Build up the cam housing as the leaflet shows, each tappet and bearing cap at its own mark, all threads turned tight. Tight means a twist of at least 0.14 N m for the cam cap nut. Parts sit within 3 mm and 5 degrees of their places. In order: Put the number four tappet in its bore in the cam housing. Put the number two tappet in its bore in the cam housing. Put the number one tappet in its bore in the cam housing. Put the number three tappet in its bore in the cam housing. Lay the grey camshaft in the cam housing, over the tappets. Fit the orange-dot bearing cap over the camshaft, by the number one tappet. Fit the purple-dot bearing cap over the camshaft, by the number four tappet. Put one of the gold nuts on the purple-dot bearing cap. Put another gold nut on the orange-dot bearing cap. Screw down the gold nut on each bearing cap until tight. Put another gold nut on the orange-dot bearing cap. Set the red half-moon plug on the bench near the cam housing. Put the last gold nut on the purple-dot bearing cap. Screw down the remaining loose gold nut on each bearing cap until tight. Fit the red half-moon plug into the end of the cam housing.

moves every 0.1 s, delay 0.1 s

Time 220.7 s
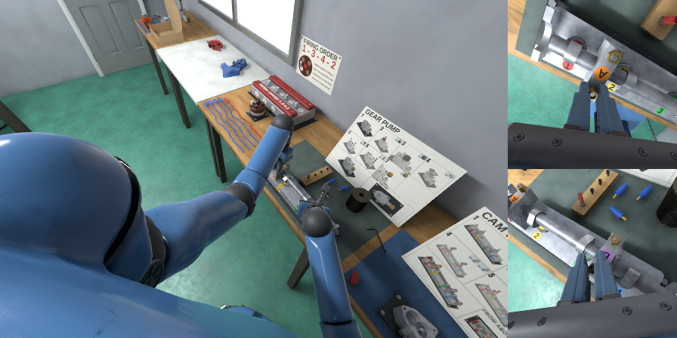C550 R550678354519571568596501472012e546649236 L522680397500600499575500434013e485627327

hold
R500500500
hold
hold
hold
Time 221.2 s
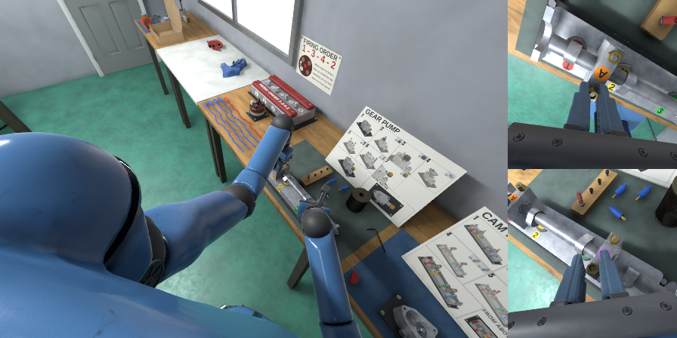C550 R550678354520571568596500472022e546649236 L522680397500600499575500434013e485627327

hold
hold
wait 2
R500495500499500501500
R500491500497500501500
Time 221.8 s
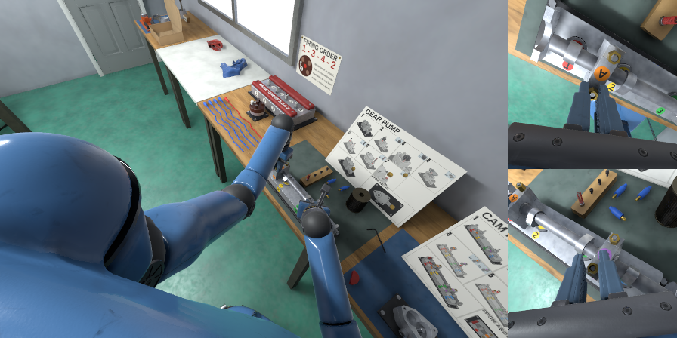C550 R550678354519571568596500472020e546649236 L522680397500600499575500434013e485627327

R500492500491501502500
R501496500485502504503
R501497500478502506500
R500498498472501508500
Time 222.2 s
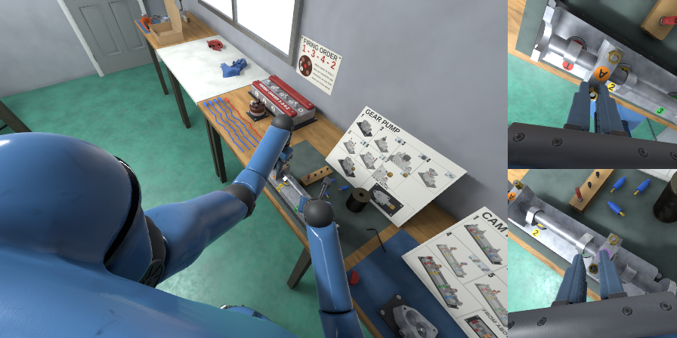C550 R550675354517582554595500470021e546646248 L522680397500600499575500434013e485627327

R499498498470500508500
R499499497472499507500
R499500497476498507500
R499502497482499506500
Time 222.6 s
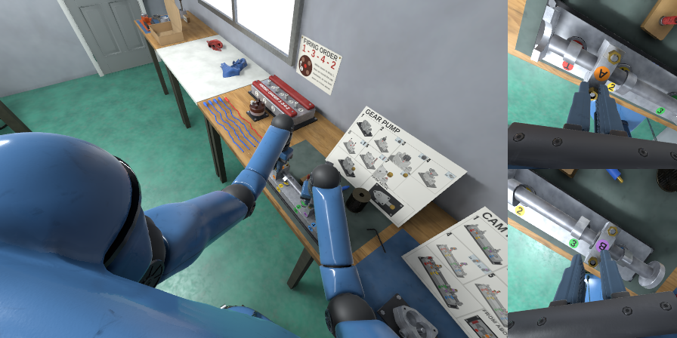C550 R549675353505599515596499471023e548634268 L522680397500600499575500434013e485627326

R499504498489499504500
R500506498495499502500
R500504499498500501500
hold
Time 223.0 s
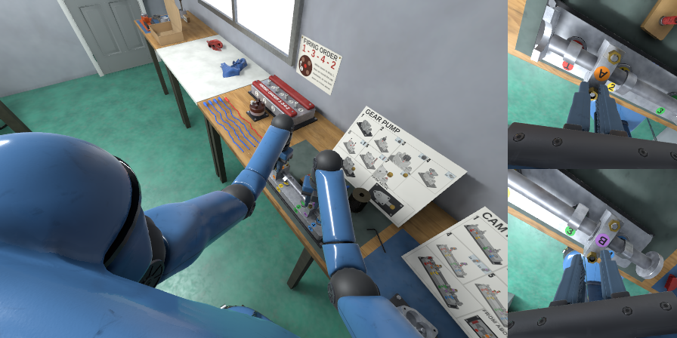C550 R549677352500600500596500473023e549630273 L522680397500600499575500434013e485627327

hold
hold
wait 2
R500501501
hold
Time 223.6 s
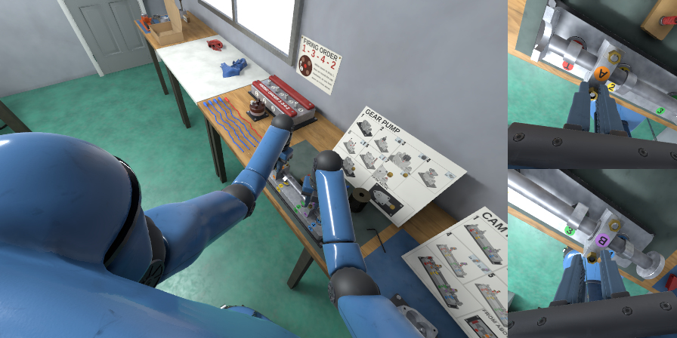C550 R549677352500600500596500472023e549630273 L522680397500600499575500434013e485627327

hold
hold
R500503499
R500506499
R500508499
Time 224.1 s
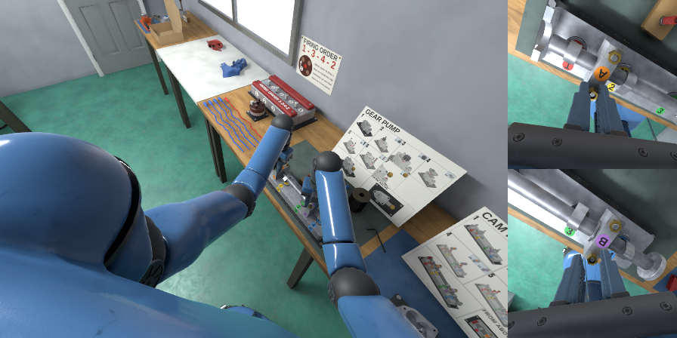C550 R549678352500600500596500472023e549630273 L522680397500600499575500434013e485627327

R500507500
hold
hold
R500500500501500500477
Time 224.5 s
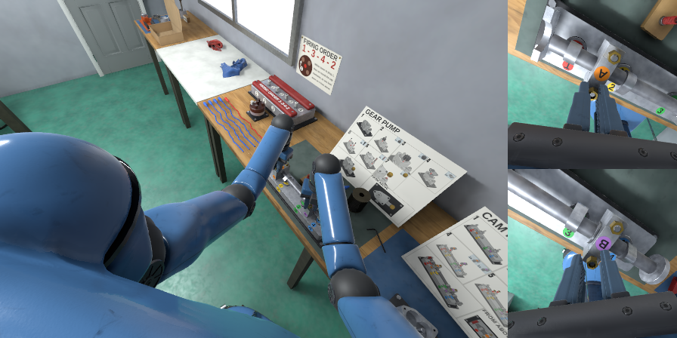C550 R549680352500600500596500472023e548631273 L522680397500600499575500434013e485627327

hold
hold
hold
hold
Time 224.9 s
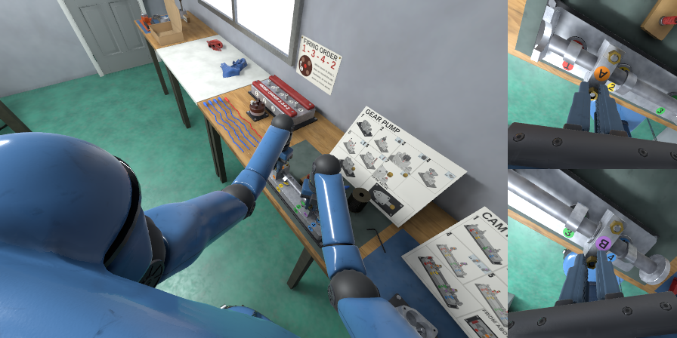C550 R549680352500600501596501472013e548631272 L522680397500600499575500434013e485627327

hold
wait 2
R501501500499525500500 L500501500500525500500
R501501500500549500500 L500501500500550500500
R501501500500557500500 L501501500500557500500
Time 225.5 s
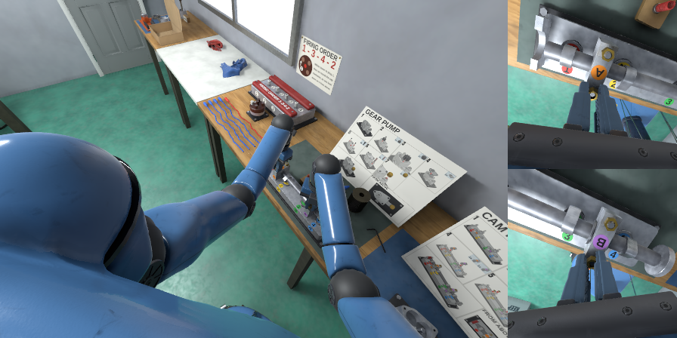C550 R549680352500600501580501439012e549631272 L522680397500600500545500411013e486627327

R501501500500558500500 L500501500500558500500
R501501500500558500500 L500501500500558500500
R501501500500558500500 L500501500500558500500
R501501500500558500500 L500501500500558500500
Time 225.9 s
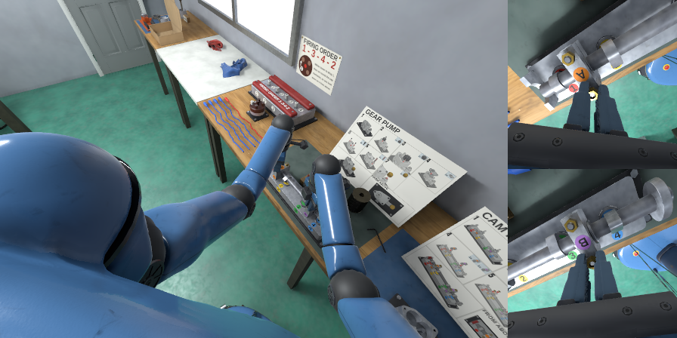C550 R549680352500600501503501400012e548631272 L522680397500600500459500409013e485627326

R501501500500558500500 L500501500500558500500
R501501500500558500500 L500501500500558500500
R501501500500558500500 L501501500500558500500
R501501500500558500500 L501501500500558500500
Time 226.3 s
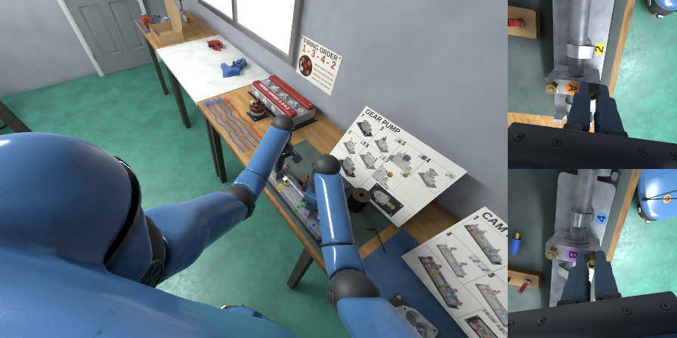C550 R549680352500600501424501435012e548631272 L522680397500600500403500474013e485627326

R501501499500558500500 L500501500500558500500
R501501499500558500500 L500501500500558500500
R501501499500558500500 L500501500500558500500
R501501499500557500500 L500501500500558500500
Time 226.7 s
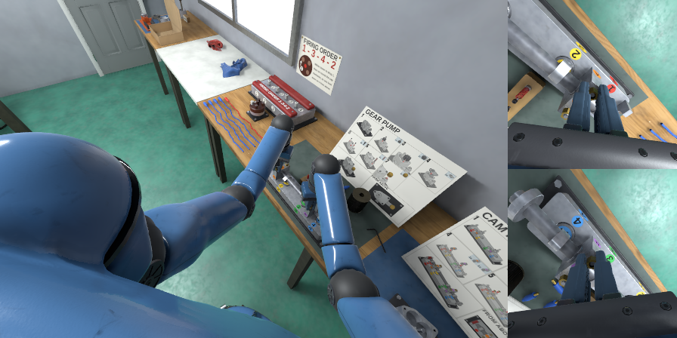C550 R549680352501600500402500518012e548631272 L522680397500600500419500559013e485627326

R500501499500558500500 L500501500500558500500
R500501499500558500500 L501501500500558500500
R500501499500558501500 L501501500500558500500
R500501499500558501500 L501501500500558500500
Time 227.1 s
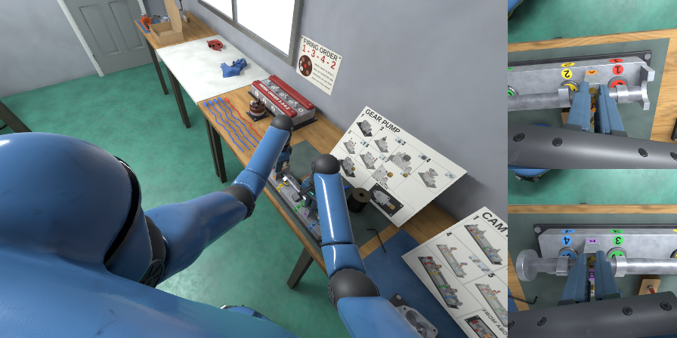C550 R549680352500600500452500588012e548631273 L522680397501600500495500600013e485627326

R500501499500558500500 L500501500500558500500
R500501500500558500500 L500501500500558500500
R500501500500558500500 L500501500500558500500
R500501500500558500500 L501501500500558500500
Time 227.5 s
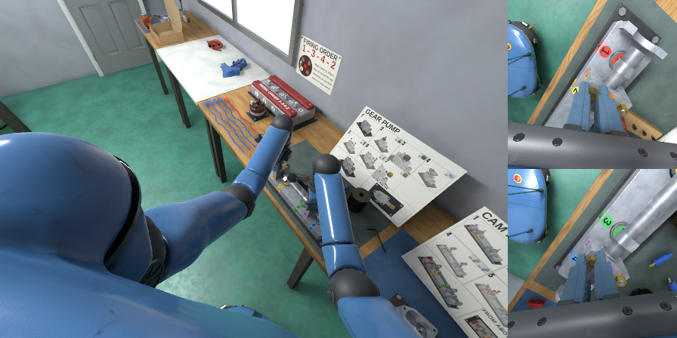C550 R549680352500600500538500592012e548631273 L522680397500600500575500566013e485627327

R500501500500558500500 L501501500500558500500
R500501500500558500500 L500501500500558500500
R500501500500554500510 L500501500500554500510
R500501500500533500507 L500501500500534500507
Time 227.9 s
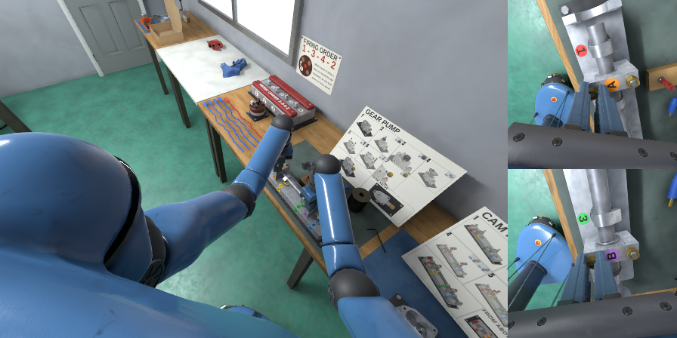C550 R549680352500600500595500531012e548631273 L522680397500600500599500486013e485627327

R500501500500508500500 L500501500500509500500
R500501500500478500500 L500501500500478500500
R500501500500454500500 L501501500500454500500
R500500500500444500500 L501500500500445500500
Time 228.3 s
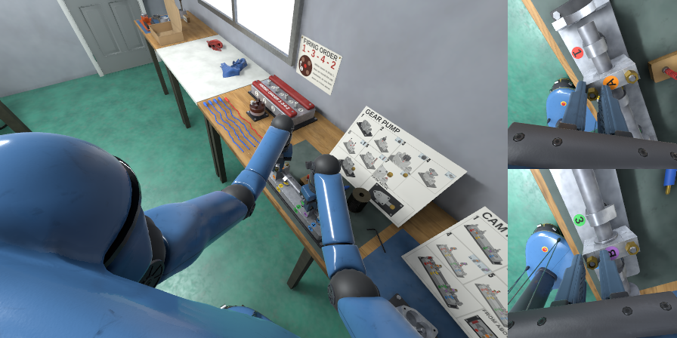C550 R549681352500600500584500554019e548631272 L522681397500600499599500511020e485627326

R500500500500443500500 L500499500500443500500
R500500500500444500500 L499499500500443500500
R500499500500444500500 L500499500500443500500
R500499500500443500500 L500500500500443500500
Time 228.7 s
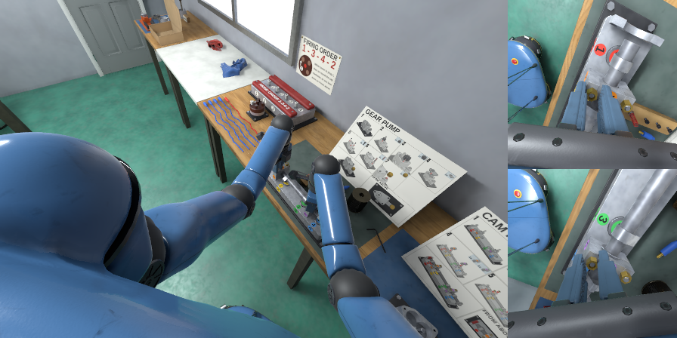C550 R549681352500600500513500599019e548631273 L522681397500600500555500583020e485627326

R500500500500443500500 L500500500500443500500
R500500500500443500500 L500500499500443500500
R500500500500443500500 L500500499500444500500
R500500499499443500500 L500499500500444500500
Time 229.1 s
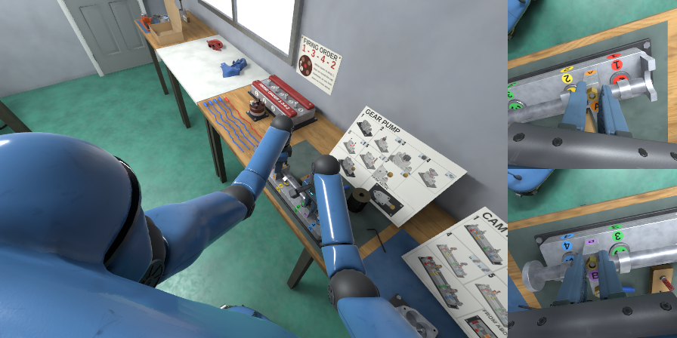C550 R549681352500600500432500574019e548631272 L522681397501600500472500596020e485627326

R500500499499444500500 L500499500500443500500
R500499500500444500500 L500499500500443500500
R500500500500443500500 L500500500500443500500
R500500500500443500500 L500500500500443500500
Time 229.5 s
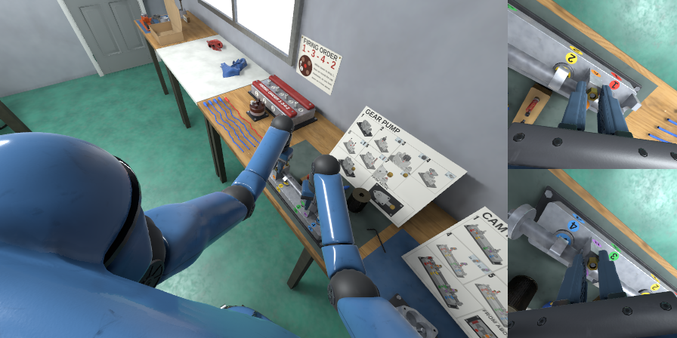C550 R549681352501600500400501496019e548631272 L522681397500600501408500540020e485627326

R500500500500443500500 L500500500500443500500
R500500500500443500500 L500499499500443500500
R500500500500443500500 L500499499500444500500
R500500500500443500500 L500500500500444500500
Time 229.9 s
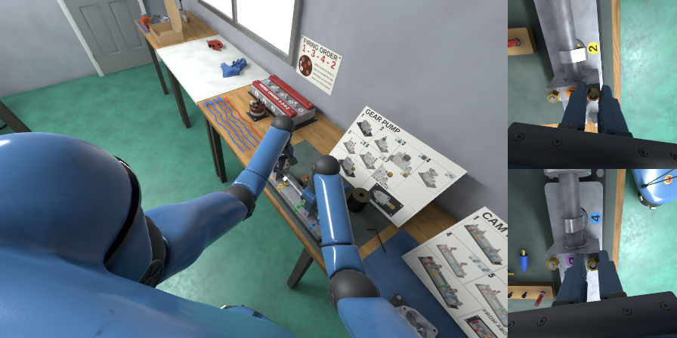C550 R549681352500600500440500420019e548631272 L522681397500600500410500456020e485627326

R500500499500444500500 L500500500500443500500
R500499499500444500500 L499500500500443500500
R500499500500443500500 L499500500500443500500
R499500500500443500500 L500499499500443500500
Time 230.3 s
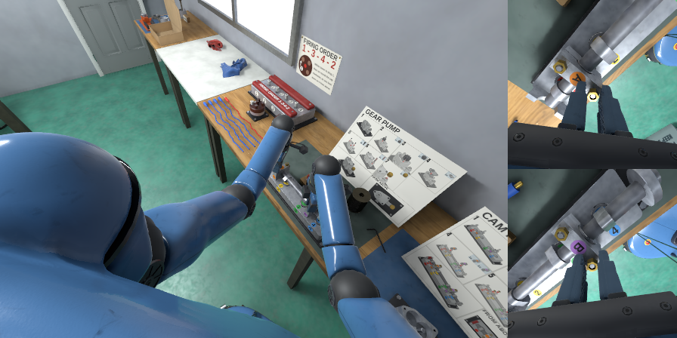C550 R549681352500600500522500402019e548631272 L522681397499600500477500403020e485627326

R499500500500447500481 L500499499500448500481
R500500500500467500500 L500500500501467500500
R500499500500488500500 L500500500501488500500
L500500499500498500500
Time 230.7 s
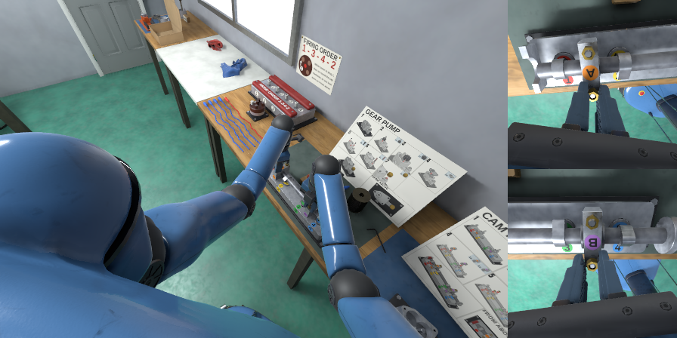C550 R549681352500600500567500426017e548631272 L522681397499600500528500404013e485627326

L500500500
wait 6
R500500499
L500501500
hold
hold
R500500499500524500500 L500501500500524500500
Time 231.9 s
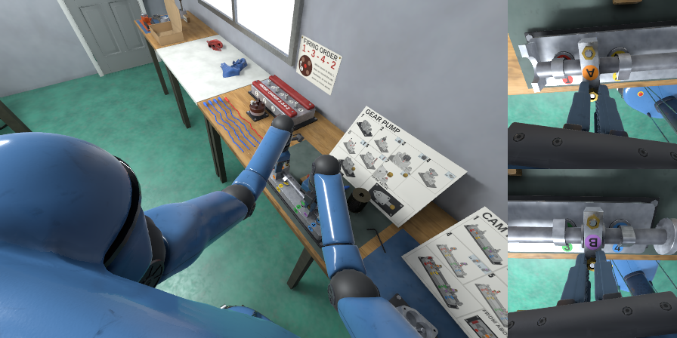C550 R549681352500600500567500426012e548631272 L522681397499600500528500404013e485627326

R500500499500548500500 L500501500500548500500
R500500499500556500500 L500501501500556500500
R500500499500557500500 L500501501500557500500
R500500499500558500500 L500501501500558500500
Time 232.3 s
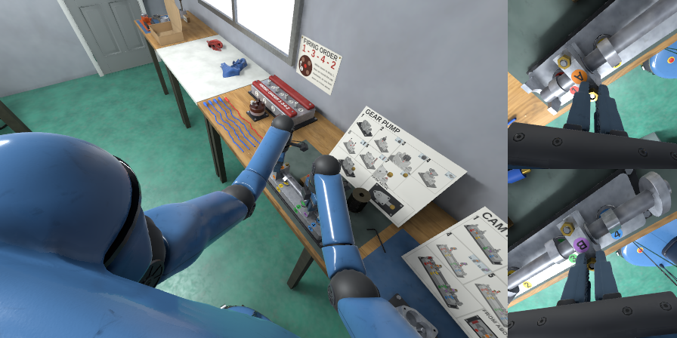C550 R549681352500600501495501400012e548631272 L522681397500600500451500413013e485627326

R500500499500558500500 L500501501500558500500
R500500499500557500500 L500501501500557500500
R500500499500557500500 L500501501500557500500
R500500499500558500500 L500501501500557500500
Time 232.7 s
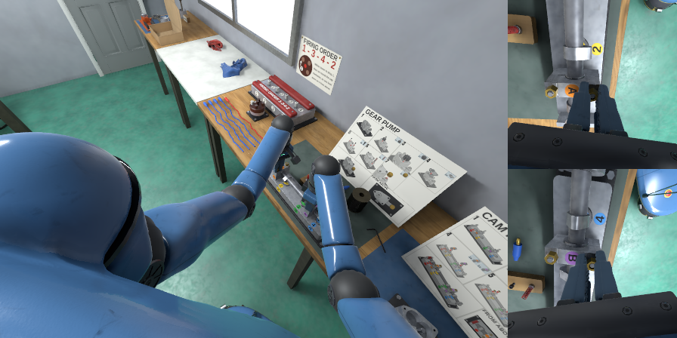C550 R549681352500600501420501440012e548631272 L522681397500600500402500481013e485627326

R500500499500558500500 L500501501500558500500
R500500499500557500500 L500501501500558500500
R500500499499557500500 L500501501500557500500
R500500499499558500500 L500501501500557500500
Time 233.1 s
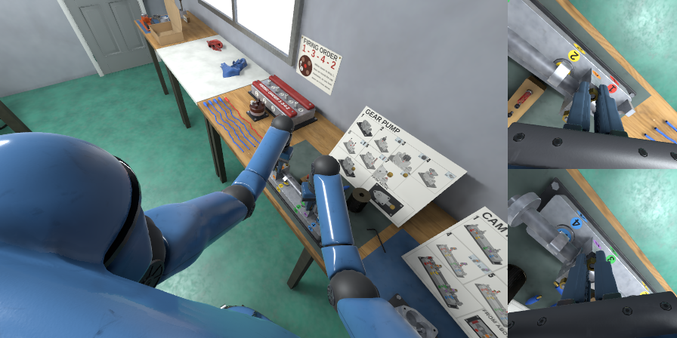C550 R549681352501600500403501522012e548631272 L522681397500600500423500563013e485627326

R500500499500558500500 L500501501500557500500
R500500499500558500500 L500501501500558500500
R500500499500557500500 L500501501500558500500
R501500499500557500500 L500501501500557500500
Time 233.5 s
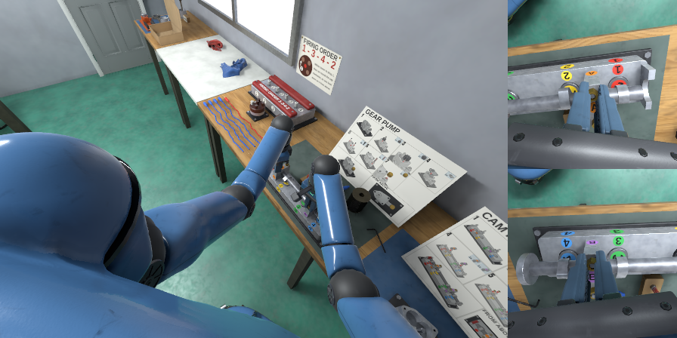C550 R549681352500600500455500589012e548631272 L522681397500600500499500600013e485627326

R501500499500558500500 L500501500500557500500
R501500499500558500500 L500501500500557500500
R501500499500557500500 L500501500500557500500
R501500499500557500500 L500501500500558500500
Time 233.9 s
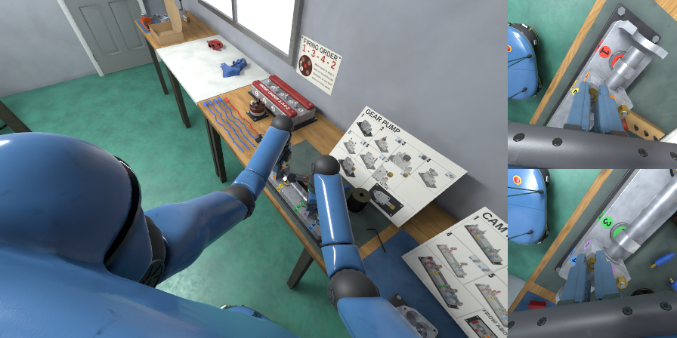C550 R549681352500600500539500592012e548631272 L522681397500600500576500565013e485627326

R501500499500558500500 L500501500500558500500
R500500499500558500500 L500501500500557500500
R500500499500554500510 L500501500500553500510
R500500499500534500507 L500501500500534500507
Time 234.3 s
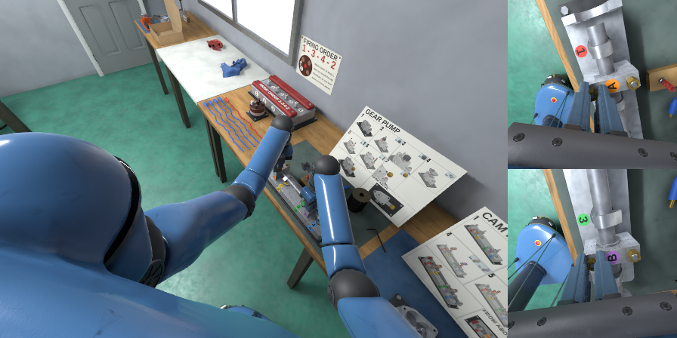C550 R549681352500600500595500531012e548631272 L522681397500600500599500486013e485627326

R500500499500508500500 L500501500500509500500
R500500499500479500500 L500501500500479500500
R500499499500455500500 L500499500500455500500
R500499499500445500500 L500499500500445500500
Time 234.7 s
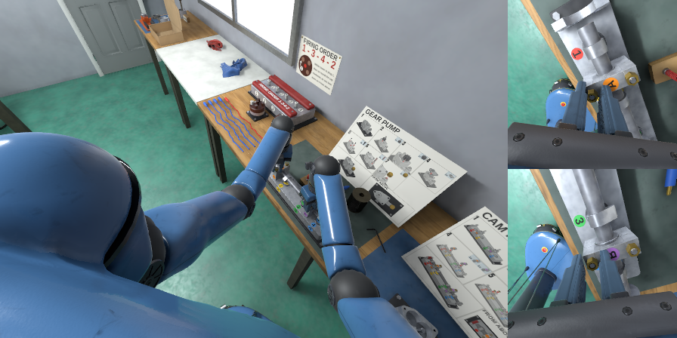C550 R549681352500600500584500554019e548631272 L522681397500600500599500511020e485627326

R500499500500443500500 L500499500500443500500
R500500500500443500500 L500499499500443500500
R500500500500444500500 L500499499500443500500
R500500500500443500500 L500500500500443500500
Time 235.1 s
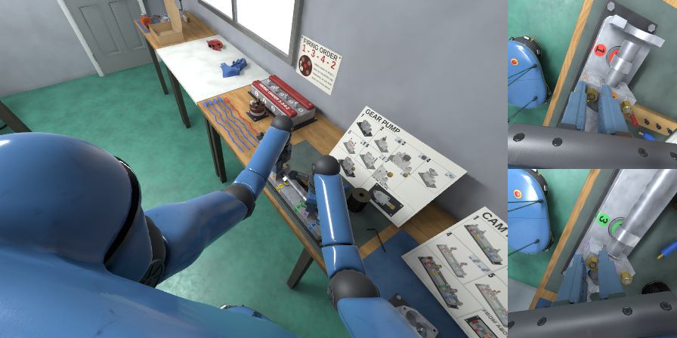C550 R549681352500600500513500599019e548631272 L522681397500600500555500583020e485627326

R500499500500443500500 L500500500500443500500
R500499500500443500500 L500500500500444500500
R500499500500443500500 L500500500500444500500
R500500500500444500500 L500499500500443500500
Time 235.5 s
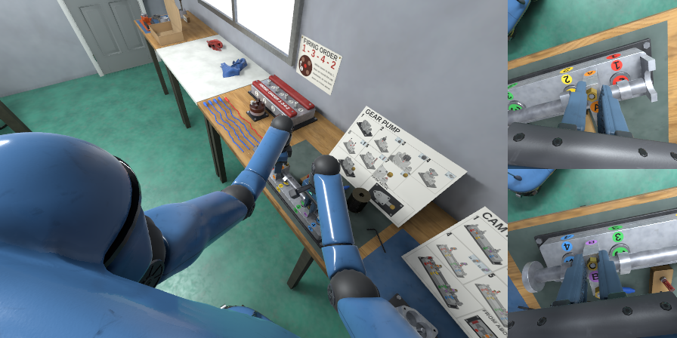C550 R549681352500600500432500573019e548631272 L522681397500600500472500596020e485627326

R500500499500444500500 L500499499500443500500
R500500499500443500500 L500499499500443500500
R500499500500443500500 L500500500500443500500
R500499500500444500500 L500500500500444500500
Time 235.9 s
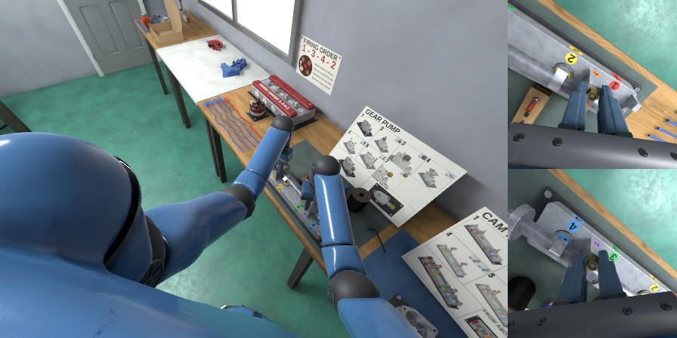C550 R549681352500600500400500496019e548631272 L522681397500600500408500540020e485627326

R500500500500443499500 L500500500500444500500
R500500500500443499500 L500499500500443500500
R500500500500443500500 L500499500500443500500
R500499499500443500500 L499499499500443500500
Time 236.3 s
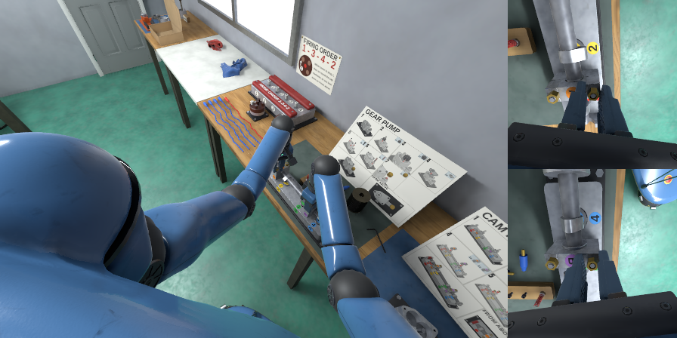C550 R549681352500600500439500420019e548631272 L522681397500600500410500456020e485627326

R500499499500444500500 L499500499500443500500
R500500500500443500500 L500500500500443500500
R500500500500443500500 L500499500500443500500
R500499500500443500500 L500499500501443500500
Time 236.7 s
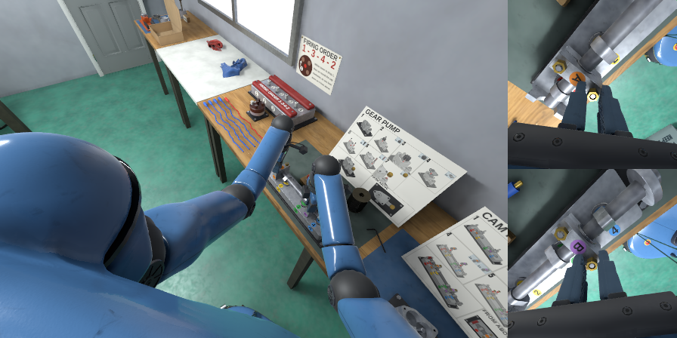C550 R549681352500600500522500402019e548631272 L522681397500600500477500403020e485627327

R500499500500447500481 L500500500501447500481
R500500500500467500500 L500500499500467500500
R500500499500488500500 L500499499500488500500
hold
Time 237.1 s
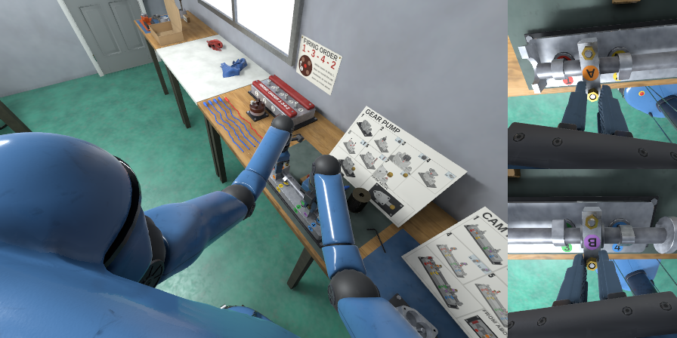C550 R549681352500600500567500426013e548631272 L522681397500600500528500404013e485627326

R500499499
hold
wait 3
R500499499500524500500 L500500500500525500500
R500499499500549500500 L500500500500549500500
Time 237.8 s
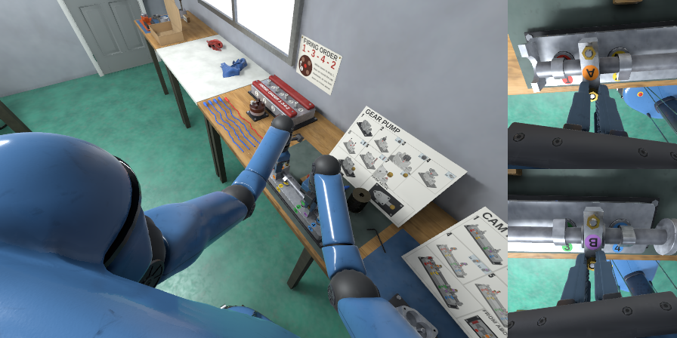C550 R549681352500600500564500423012e548631272 L522681397500600500523500403013e485627326

R500499499500557500500 L500500500500556500500
R500499499500557500500 L500500501500557500500
R500499499500557500500 L500500501500557500500
R500499499500557500500 L500500501500557500500
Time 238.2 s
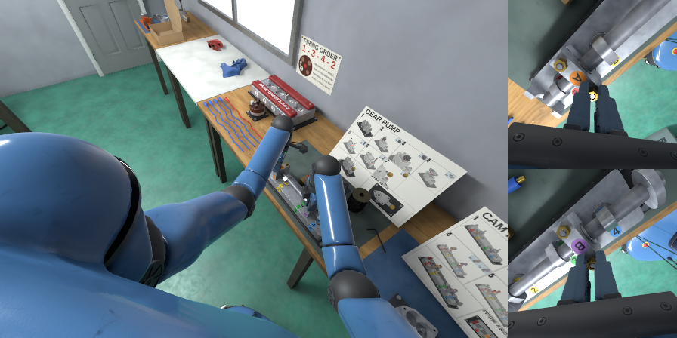C550 R549681352500600501484501401012e548631272 L522681397500600500442500419013e485627326

R500499499499558500500 L500500501500558500500
R500499499499558500500 L500500501500557500500
R500499499500557500500 L500500501500557500500
R500499499500557500500 L500500501500558500500
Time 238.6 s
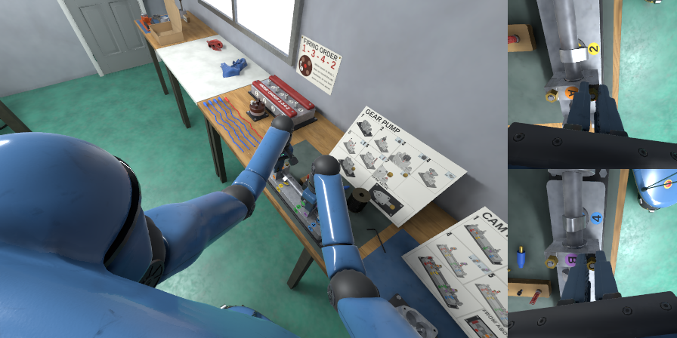C550 R549681352500600500414500449012e548631272 L522681397500600500400500492013e485627326

R500499499500558500500 L500500501500557500500
R500500499500558500500 L500500501500557499500
R500500499499557500500 L500500501500557499500
R500500499499558500500 L500500501501557500500
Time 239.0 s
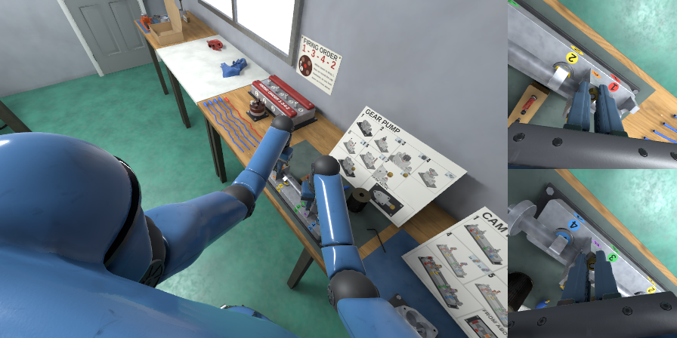C550 R549681352500600500406500533012e548631272 L522681397500600500430500571013e485627326

R500500499500558500500 L500500501501557500500
R500500499500557500500 L500500500500558500500
R501500499500557500500 L500500500500558500500
R501500499500557500500 L500500500500557500500
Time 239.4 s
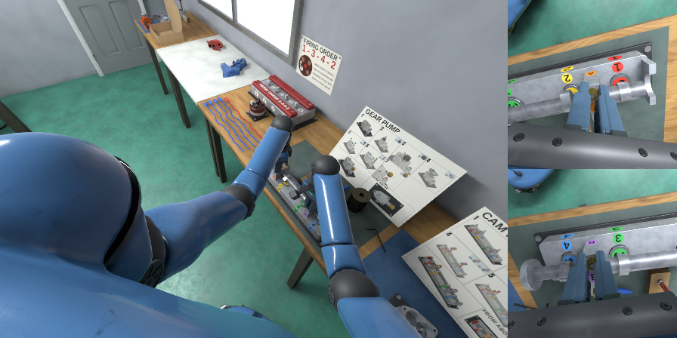C550 R549681352500600500465500594012e548631272 L522681397500600500510500599013e485627326

R500500499500557500500 L500500500500557500500
R500500499500557500500 L500500500500557500500
R500500499500557500500 L500500500500557500500
R500500499500557500500 L500500500500557500500
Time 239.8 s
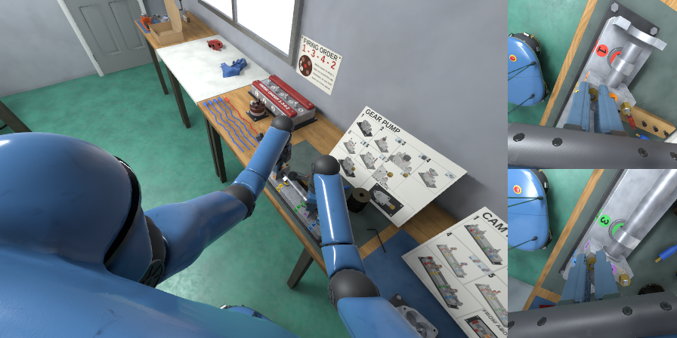C550 R549681352500600500549500587012e548631272 L522681397500600500583500556013e485627326

R500500499500557500500 L500500500500557500500
R500500499500553500510 L500500500500552500510
R500500499500534500507 L500500500500533500507
R500499499500509500500 L500500500500508500500
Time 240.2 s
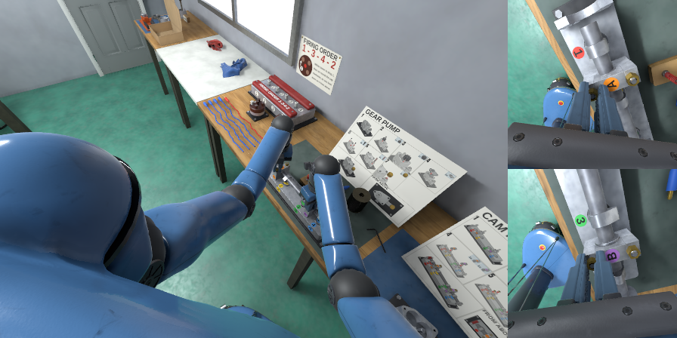C550 R549681352500600500597500526012e548631272 L522681397500600500598500480013e485627326

R500499499500479500500 L500500500500478500500
R500499499500454500500 L500500500500454500500
R500500500500445500500 L500500500500445500500
R500500500500444500500 L500499500500444500500
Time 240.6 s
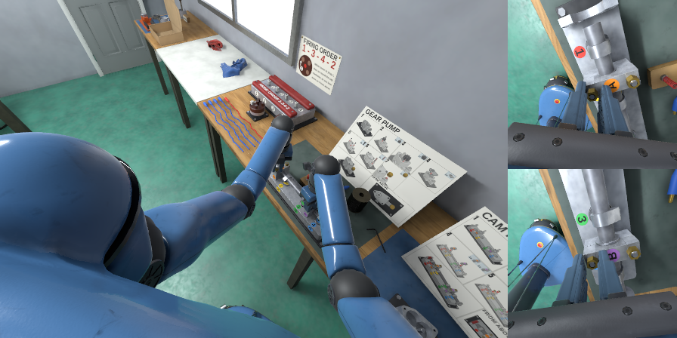C550 R549681352500600500578500563019e548631272 L522681397500600500598500522020e485627326

R500500500500443500500 L500499500500443500500
R500499500500443500500 L500499500500443500500
R500499499500443500500 L500500499500443500500
R500499499500443500500 L500500499500443500500
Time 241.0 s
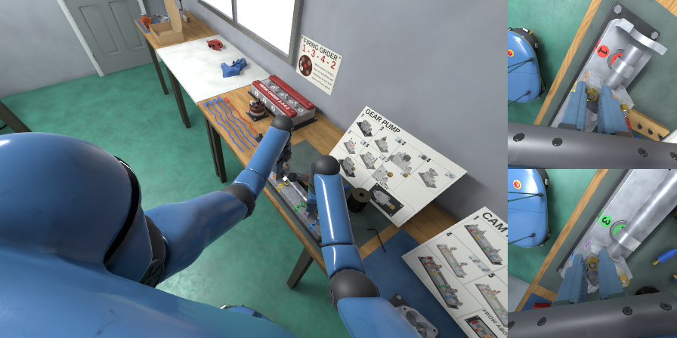C550 R549681352500600500502500600019e548631272 L522681397500600500546500589020e485627326

R500500500500443500500 L500500500500443500500
R500500500500443500500 L500499500500444500500
R500500500499443500500 L500499500500444500500
R500500500499444500500 L500500500500443500500
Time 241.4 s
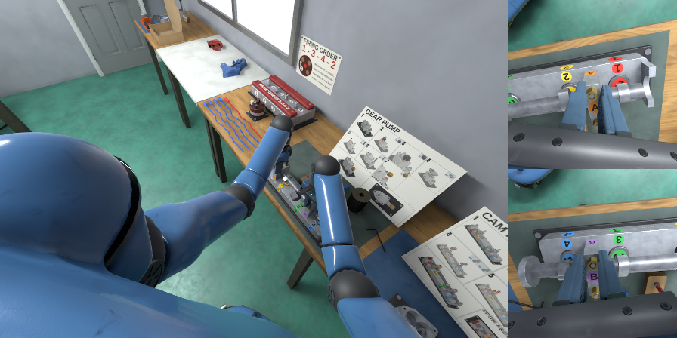C550 R549681352500600500425500566019e548631272 L522681397500600500462500592020e485627326

R500499500500444500500 L500500500500443500500
R500499500500443500500 L500499499500443500500
R500499499500443500500 L500499499500443500500
R500499499500443500500 L500500500500443500500
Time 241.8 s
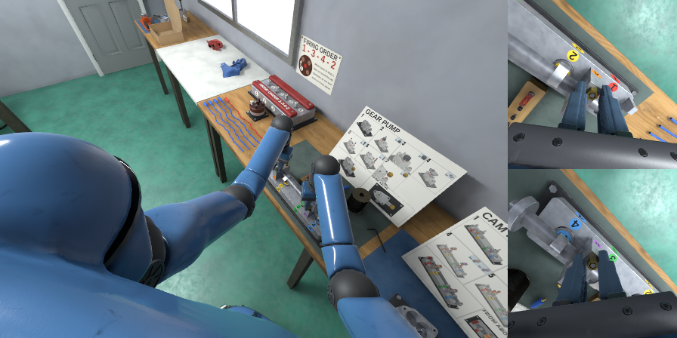C550 R549681352500600500401500485019e548631272 L522681397500600500405500530020e485627326

R500500500500443500500 L500500500500443500500
R500500500500443500500 L500499500500443500500
R500500500500443500500 L500499500500444500500
R500500500500444500500 L500499500500444500500
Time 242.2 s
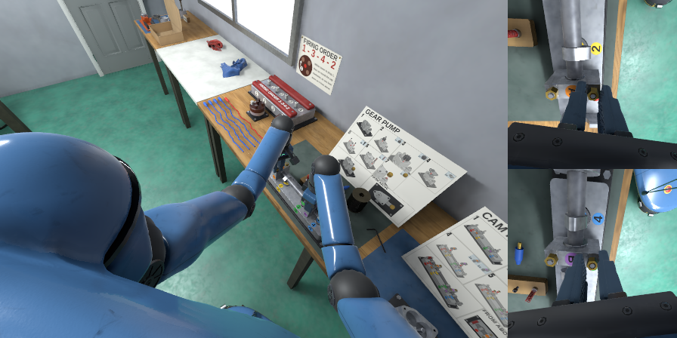C550 R549681352500600500448500414019e548631272 L522681397500600500416500446020e485627326

R500499500500444500500 L499500499500443500500
R500499500500443500500 L499500499500443500500
R500499500500443500500 L500500499500443500500
R500500499500447500481 L500499500500447500481
